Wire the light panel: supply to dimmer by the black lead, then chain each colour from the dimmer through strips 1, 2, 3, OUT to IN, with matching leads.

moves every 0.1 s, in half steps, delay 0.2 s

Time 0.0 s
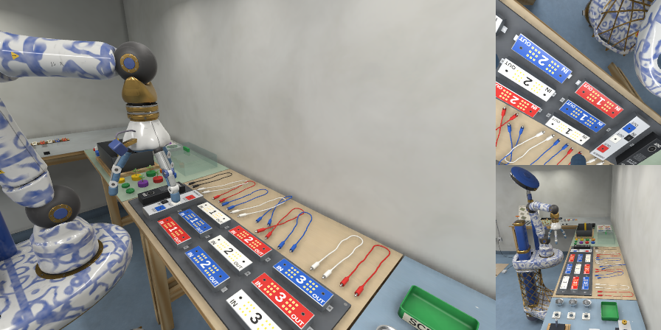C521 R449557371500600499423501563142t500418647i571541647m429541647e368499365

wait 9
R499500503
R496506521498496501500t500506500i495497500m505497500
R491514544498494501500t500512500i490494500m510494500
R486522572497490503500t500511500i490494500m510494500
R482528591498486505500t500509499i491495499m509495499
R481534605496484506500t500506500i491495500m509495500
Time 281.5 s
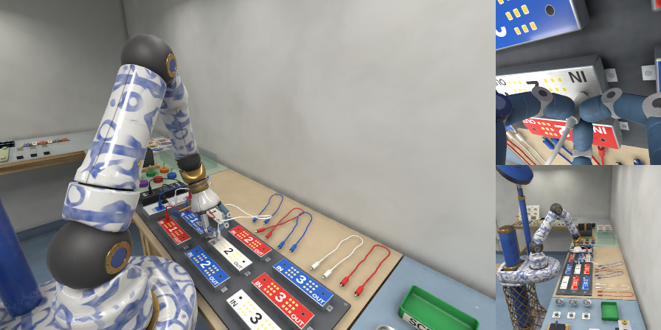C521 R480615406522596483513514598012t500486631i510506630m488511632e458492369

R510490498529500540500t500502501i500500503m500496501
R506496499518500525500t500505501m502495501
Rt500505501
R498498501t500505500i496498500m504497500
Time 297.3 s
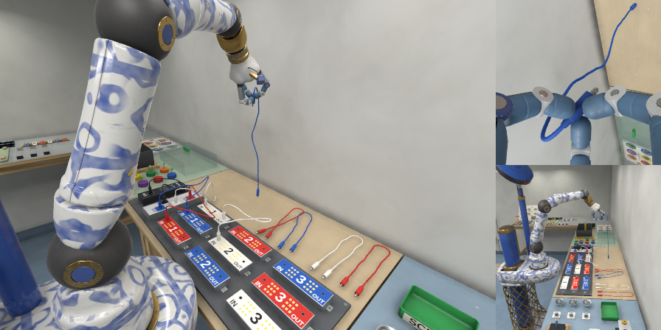C521 R506519455530580552405530509011t500488632i512507631m489509632e467484345

R488560532502508499500
R488582512504520498500t500504497i499499499
R485600496504534498500t500505497i498499499m504495496
R474608477502546499500m505495495
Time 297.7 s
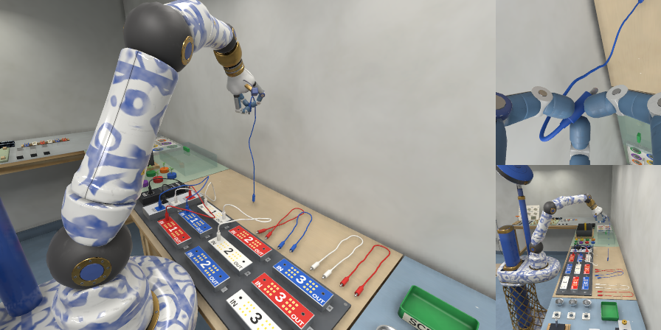C521 R504531463534579551406531516011t500487632i513507632m489508632e468486351

R466608463500556500500t500505496e469496518
R463604457502560499500e475502527
R462604456505562496500e481510539
R461604456507562492500
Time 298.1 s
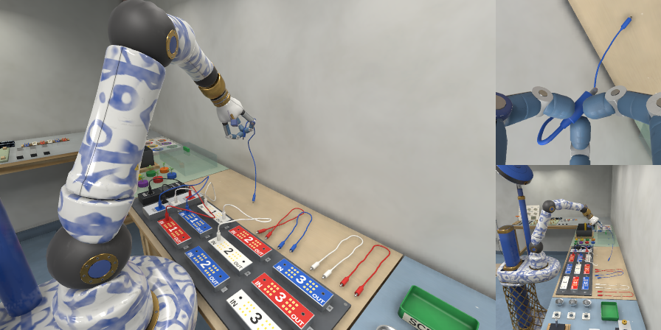C521 R498553456551578537418531549010t500488632i512506631m489508632e461485354

R457600454509560491500
R449594440507548492500
R438588427506534493500
R432578417503524497500
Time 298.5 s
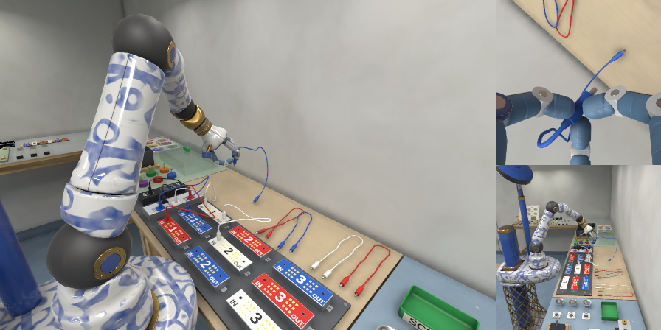C521 R488576444568572517448530580010t500488632i512506631m489509632e457489364

R430576413502520499500
R433576414500518500500
R435582420500516500500
R452592443
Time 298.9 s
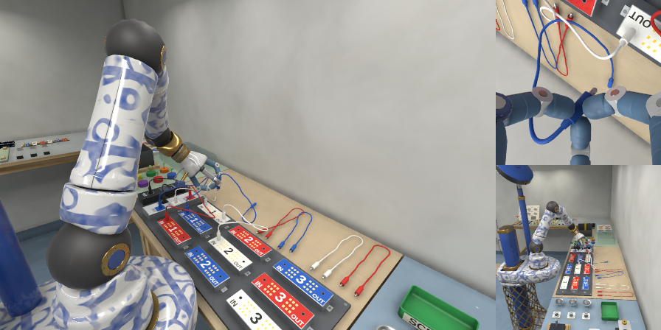C521 R474593426571570510459529586010t500488632i511506631m489509632e452490367

R474596466e505544564
R489582485499502503500
R495558494i500500501m504493496
R497530499
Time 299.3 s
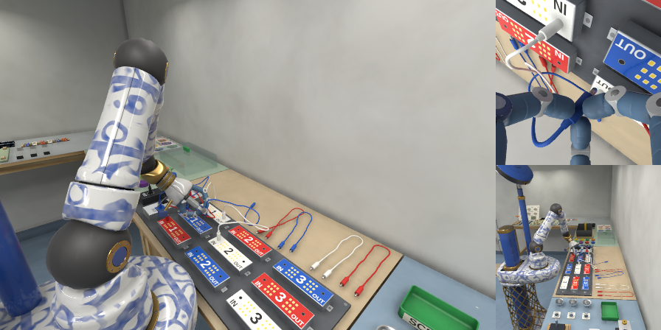C521 R468609420571570508461529588010t500488632i511506631m489509632e451497379

Ri501500501
Rt500504498i501501501m503495497
hold
Rt500504497
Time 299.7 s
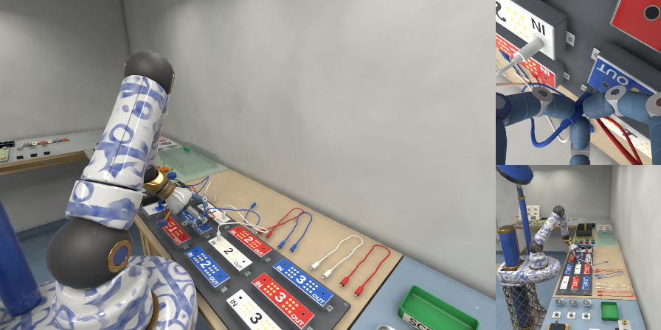C521 R468613420570571508461529588011t500488632i512507631m489508632e451500382

hold
hold
hold
hold
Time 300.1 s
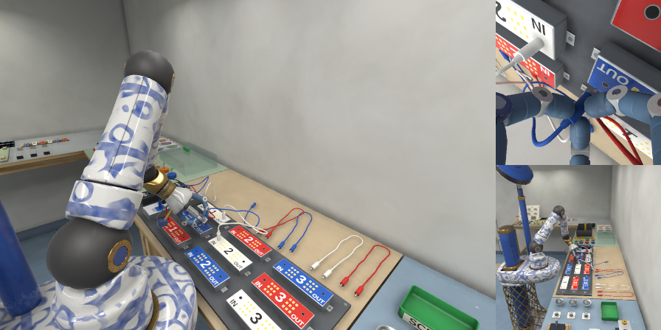C521 R468613420570571508461529588011t500488632i513507632m489508632e451500382

R496504500502508499500
R494508501504516498500
R495510502
R499508503
R503508503501502502500
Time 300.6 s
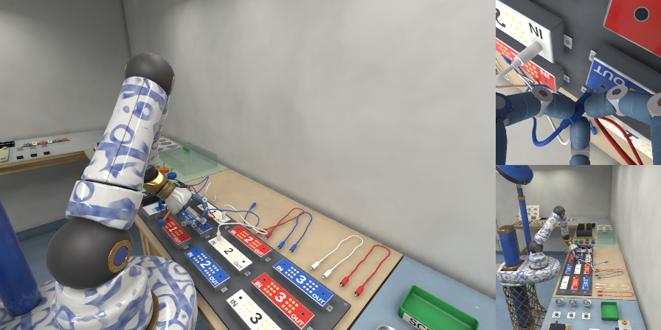C521 R467614420571570504467528590011t500488632i513507632m489508632e451502384

R506508504
R507506506i500499499
R504506505
R501504502500498504500
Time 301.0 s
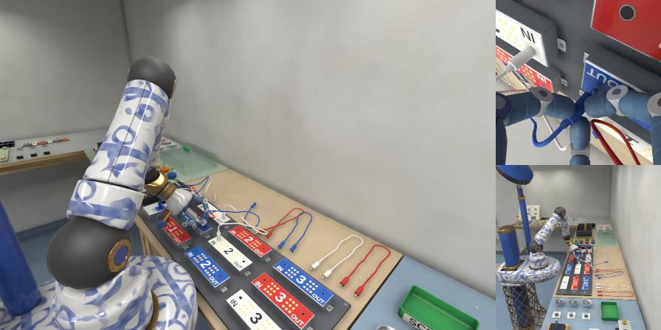C521 R468616421571571503468527591011t500488632i513507632m489508632e452503385

R500506500500498509500
R499506498502500514500
R497504499501500517500i501501502
R498504501501500513500t500505497m505495497
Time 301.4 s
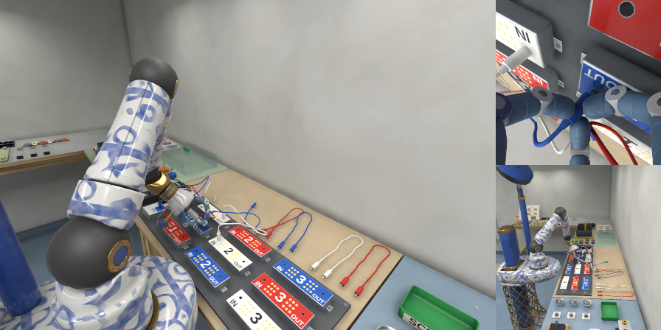C521 R468617421568573504467526591010t500487632i511506630m489508632e453502384

Ri497499498
R498502501m506496496
hold
Rm505496496
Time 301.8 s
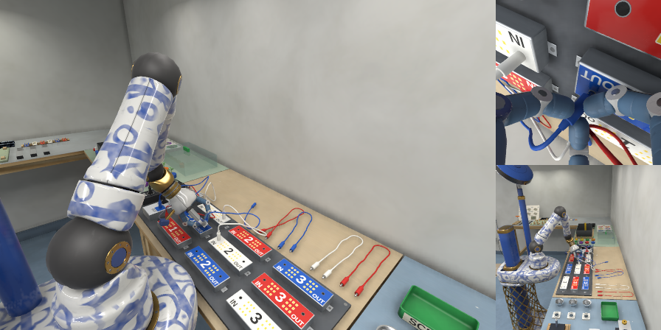C521 R468617421563578505465523591010t500487632i511506630m488507632e455501382

hold
hold
R496502500499500503500
R492502501500500504500t500507496i498499499m507494495
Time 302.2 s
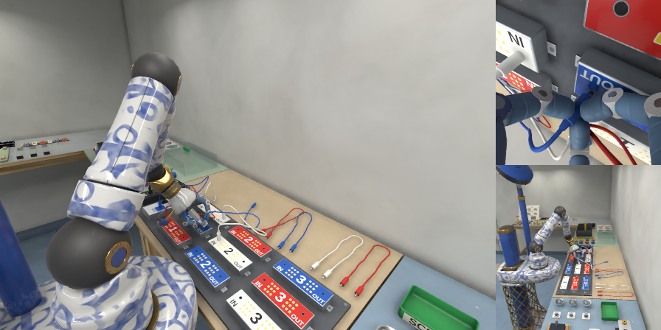C521 R468617421563578505465523591009t500487632i509505629m489508632e455501382

R490502502501500506500t500507495m508494494
R492504501501500506500
R496506500t500507497i498499499m508493495
R497506499
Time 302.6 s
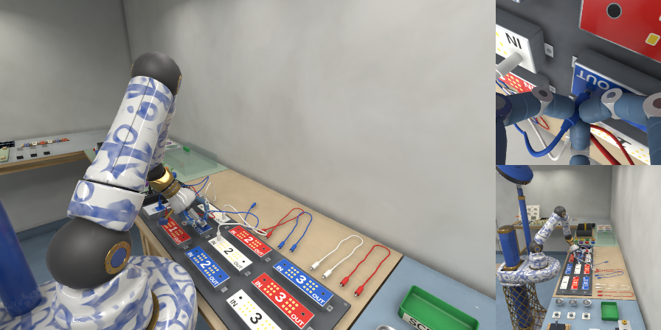C521 R466617422560580505465521591007t500488631i508504628m489509631e455500381

R500508500
hold
R502508499
hold
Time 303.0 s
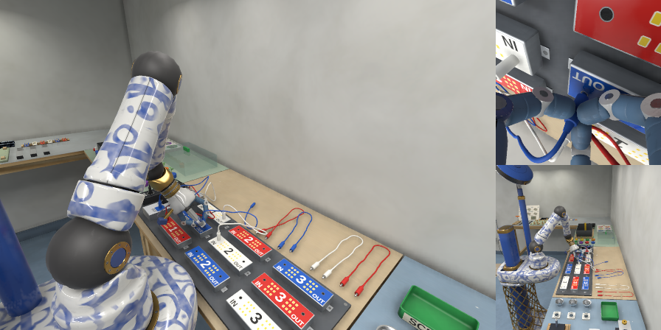C521 R466618422560580505465521591006t500488632i507504628m490509632e455500382

hold
hold
R500502500t500506497m507493495
R500498500498500505500t500501499i504502503m502496498
R503490501490506526500t500495500i508505504m496499500
